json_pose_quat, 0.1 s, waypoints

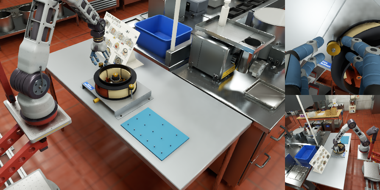R 740 146 153, 1 -1 -100, 58 -82 1, 32, tips 19 -23 147, 18 25 147, -18 35 148, -18 -24 147. Base. Camera 31 -988 1012, 52 55 -65, 74 -67 3
{"arm": {"position": [0.740, 0.146, 0.153], "rotation": [0.004, 0.953, 0.302, 0.002], "gripper": 0.032, "thumb": [0.019, -0.023, 0.147], "index": [0.018, 0.025, 0.147], "middle": [-0.018, 0.035, 0.148], "ring": [-0.018, -0.024, 0.147]}, "base": [0.000, 0.000, 0.000]}

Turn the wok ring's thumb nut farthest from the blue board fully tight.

{"arm": {"position": [0.739, 0.141, 0.160], "rotation": [0.000, 0.953, 0.302, -0.001], "gripper": 0.030, "index": [0.018, 0.023, 0.147], "middle": [-0.018, 0.043, 0.150], "ring": [-0.018, -0.023, 0.147]}, "base": [0.000, 0.000, -0.001]}
